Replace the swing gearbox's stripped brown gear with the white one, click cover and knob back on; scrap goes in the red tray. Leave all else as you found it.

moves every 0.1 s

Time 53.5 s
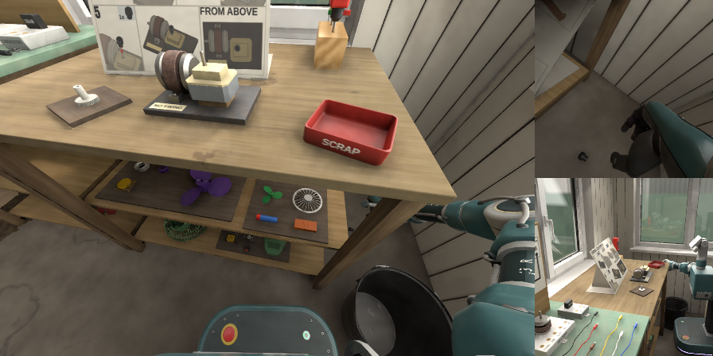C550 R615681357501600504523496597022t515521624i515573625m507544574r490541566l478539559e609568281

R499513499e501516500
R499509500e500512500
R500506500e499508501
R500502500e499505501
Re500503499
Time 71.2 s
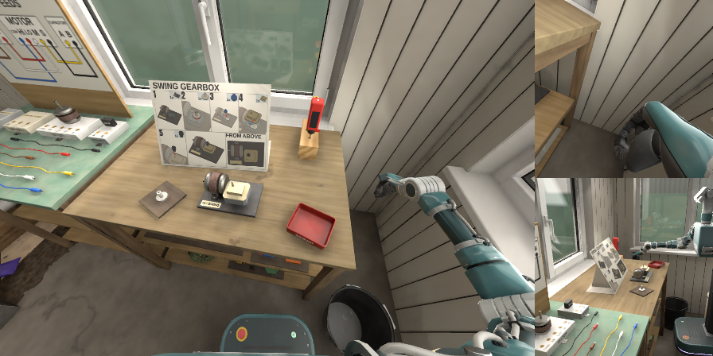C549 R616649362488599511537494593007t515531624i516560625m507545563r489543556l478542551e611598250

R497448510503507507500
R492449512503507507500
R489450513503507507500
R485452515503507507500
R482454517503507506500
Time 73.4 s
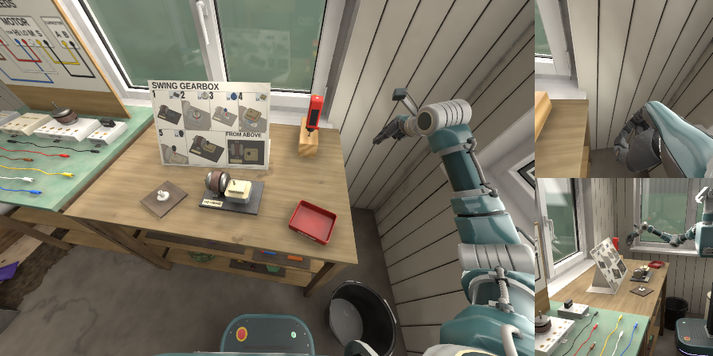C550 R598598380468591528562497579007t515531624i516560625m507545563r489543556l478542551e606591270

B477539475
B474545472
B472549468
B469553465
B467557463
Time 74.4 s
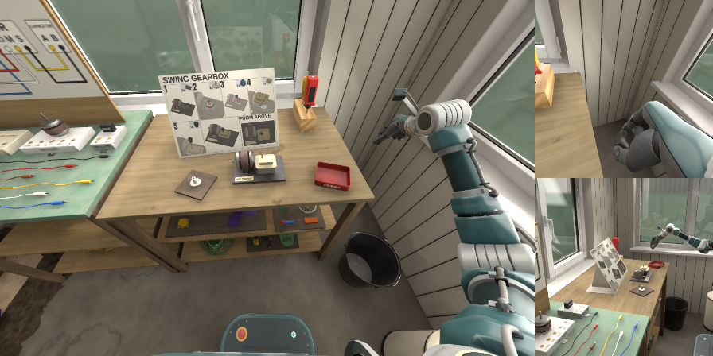C549 R599598380468591528562497579007t515531624i516560625m507545563r489543556l478542551e606591271

B470552465
B473547469
B476542473
B479536477
B483529481
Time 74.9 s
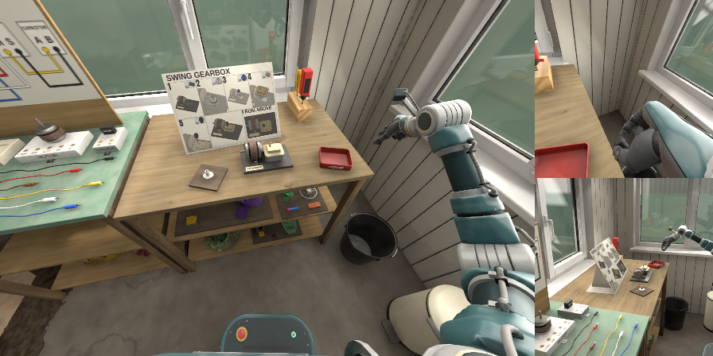C549 R599598380468591528562497579007t515531624i516560625m507545563r489543556l478542551e607591271

B487521486
B492512491
B497505497
hold
hold
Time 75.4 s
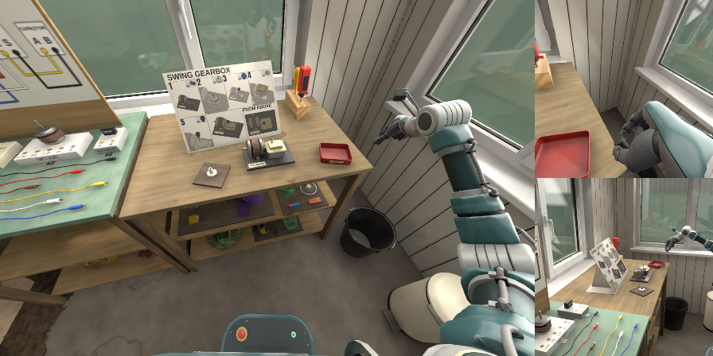C549 R599599380468591528562497579007t515531624i516560625m507545563r489543556l478542551e606591271

hold
hold
hold
hold
hold
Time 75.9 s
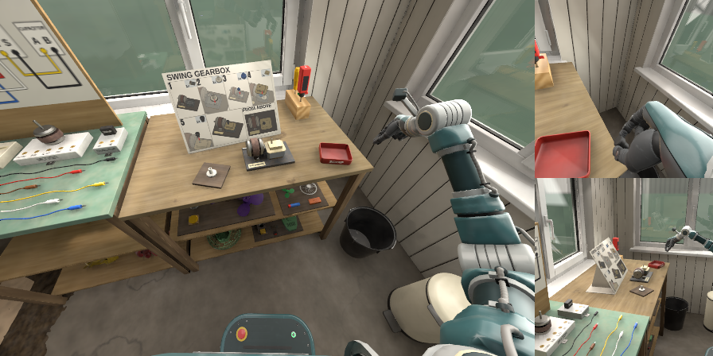C550 R599598380468591528562497579007t515531624i516560625m507545563r489543556l478542551e606591271

R486500497500498499500
R471501495499495497500
R458502494498491494500
R450503494498488492500
R446504493498487492500
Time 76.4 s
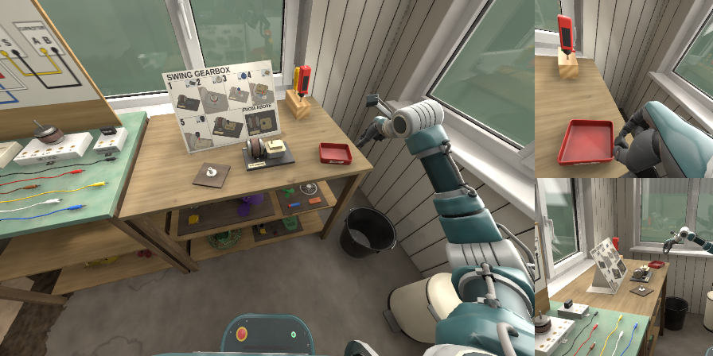C550 R580600378474594522549494587007t515531624i516560625m507545563r489543556l478542551e604593273

R445504492497486492500
R446504492497486492500
R446504492497486492500
R447505492497486491500
R447507493498485491500
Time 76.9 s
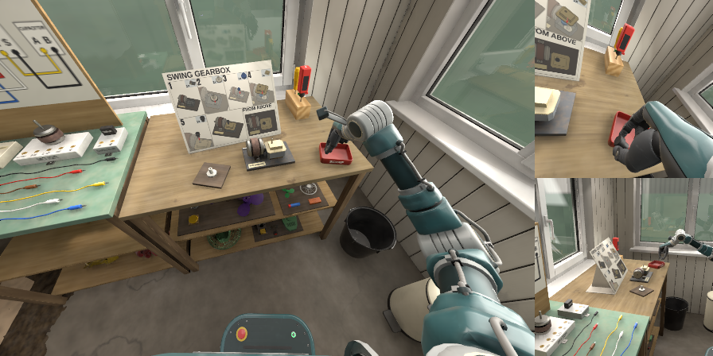C550 R552603374485598511524493597007t515531624i516560625m507545563r489543556l478542551e596595282

R453512494498485492500
R460518494497486492500e486502511
R471524495497487492500
R480528497498488493500
R489525498499492495500
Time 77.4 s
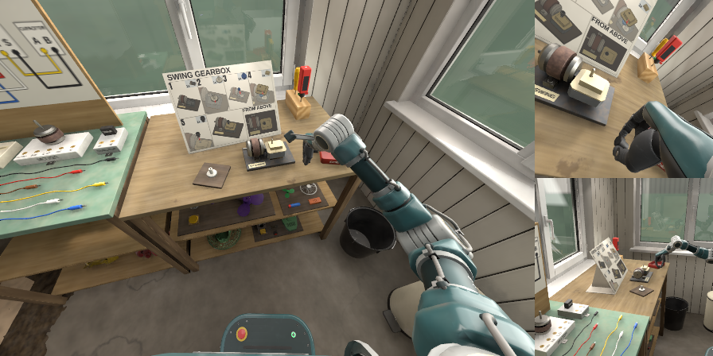C550 R536615372498600504499496600007t515531624i516560625m507545563r489543556l478542551e589598287

R495518498499495497500
R498509499
R499502499500499500500
hold
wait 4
R499499498
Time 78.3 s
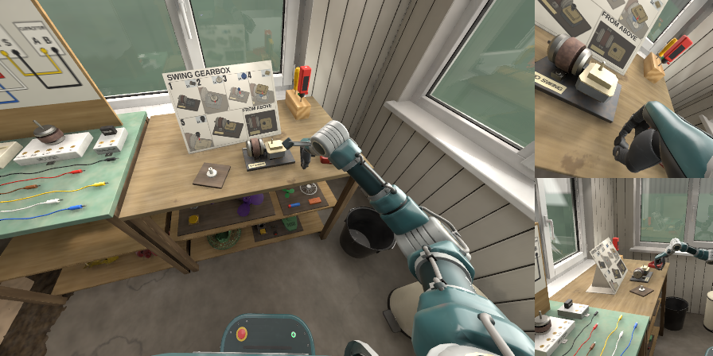C550 R535619372499600503496497600007t515531624i516560625m507545563r489543556l478542551e588599286

hold
hold
R499500499
hold
R500503500
R501508500
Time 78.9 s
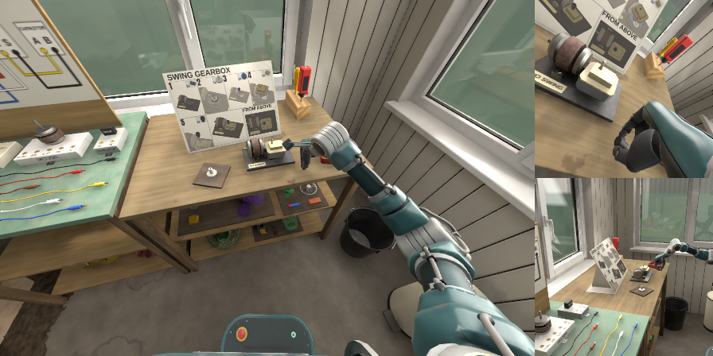C550 R536620372499600503496497600007t515531624i516560625m507545563r489543556l478542551e588600286

R502511500
R502510501
R501508501t502511497i502490497
R500506500
R499504499
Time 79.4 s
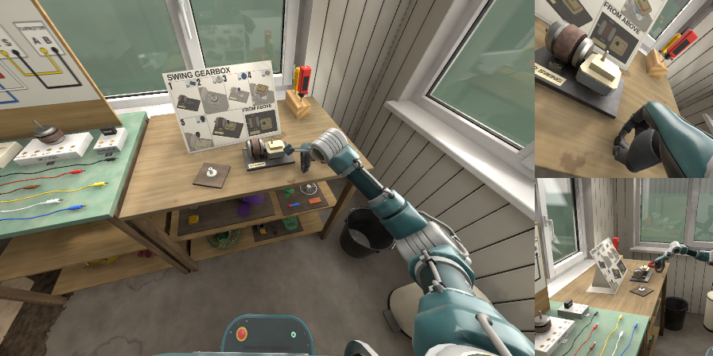C550 R537625372499600503495497600007t516531624i516560625m507545563r489543556l478542551e589601284

hold
hold
hold
hold
Rt500506499i500495499
Rt500499500i500499500
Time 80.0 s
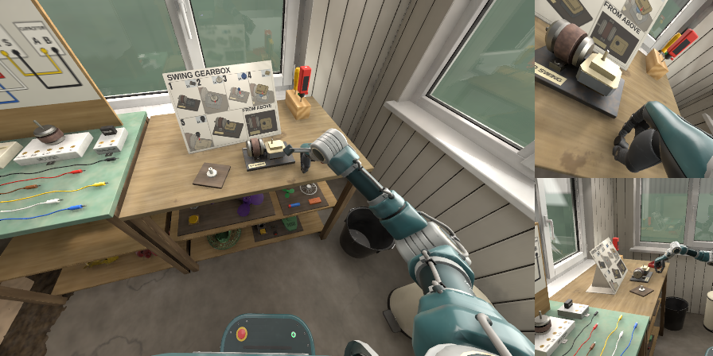C550 R537625372499600503496497600007t516531624i516561626m507545563r489543556l478542551e589601284

Ri500501500
Rt500498500i500501500
Rt500498500i500502500
Rt500497500i500503500
Rt500495500i500507500m500498503r500498503l500499503
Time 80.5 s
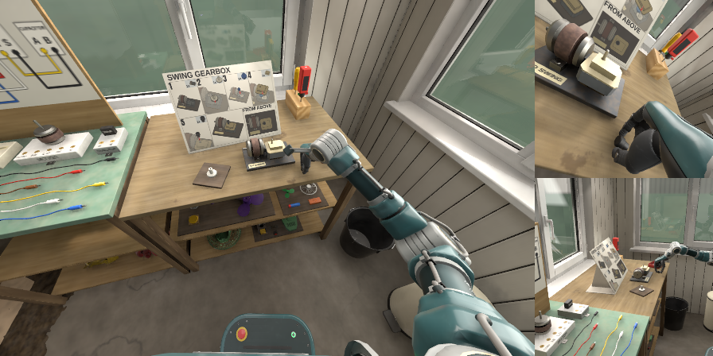C550 R537625372499600503496497600012t515527624i516563626m507545563r489543556l478542551e588601284

Rt500497500m500499503r501497504
Ri499504500m500498507r500498506l501498506
Rm500499507
Rm499500506l500500503
Rm499501504r500500502l500500502
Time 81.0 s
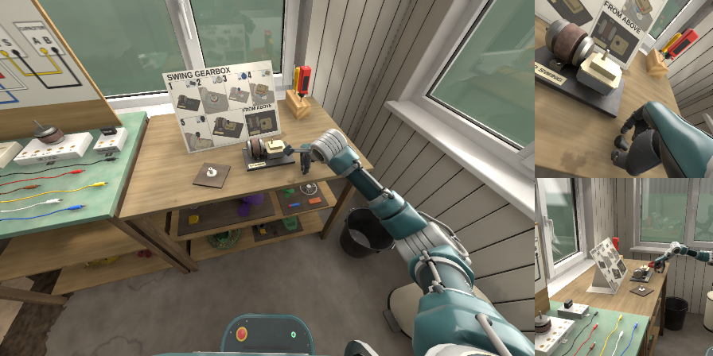C550 R537625372499600503496497600017t515524624i515569626m507543572r490540563l479539557e588601284

R499499499501500498500m500500502r500500502l500500502
R499499499501500495500m500500502
R498499498501500491500r500500502
R497499499501500489500l501500501
R497499499501500487500
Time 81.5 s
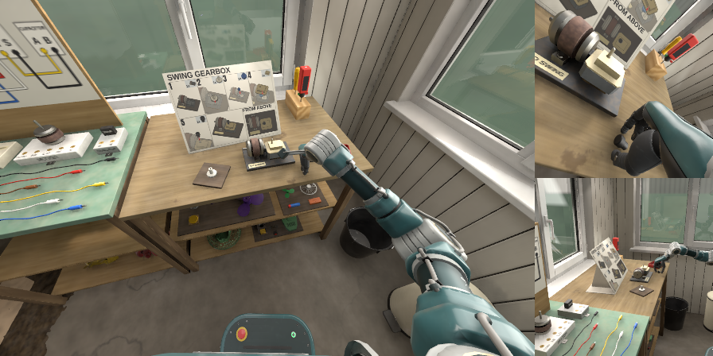C550 R536625372511599505495496600017t515524624i515569626m506543574r490540565l479539559e587601286

R497499499502500486500
R496499499502500485500
R496500499502500484500
R496501499501500483500
R496501499501500483500
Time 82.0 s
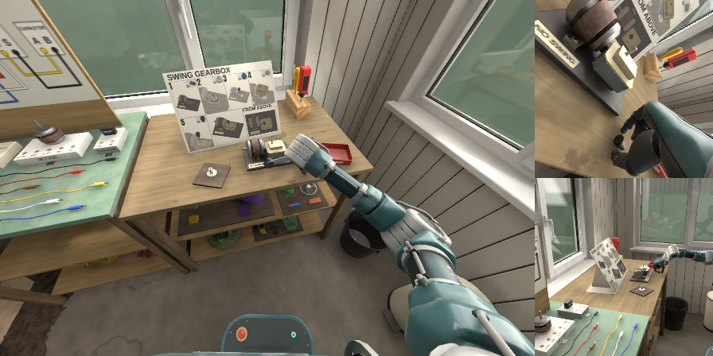C550 R536625372538592507494495600017t515524624i515569626m506543574r490540566l479539559e581599292

R496501499502500483500
R497501499502500484500e490495510
R497501498502500485500
R497501499502500487500
R497502499501499489500
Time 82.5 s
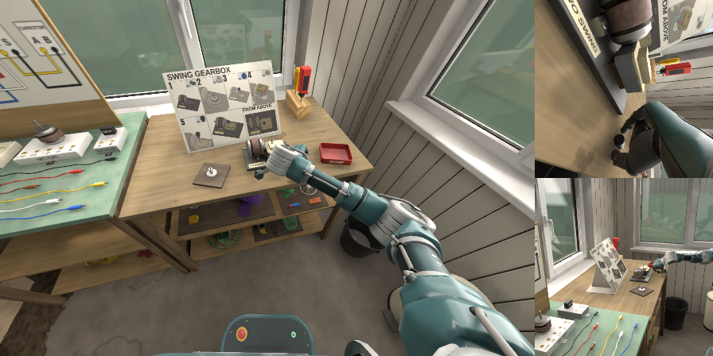C550 R536625372563577509493494600017t515524624i515569626m506543574r490540566l479539559e576597296

R498501499501500490500
R499500499501500493500
R498500499500500497500
hold
hold
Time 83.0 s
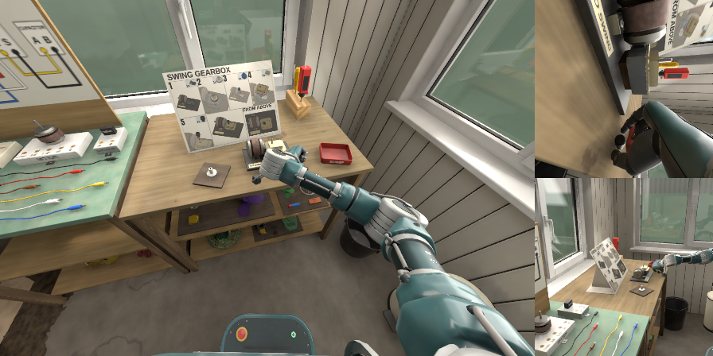C550 R536625372570570510492494600017t515524624i515569626m506543574r490540566l479539559e573597298

hold
Rt500505500i500493500
hold
Rt499505500i500493500
Rt500505500i501493500
Rt500504500i501493500
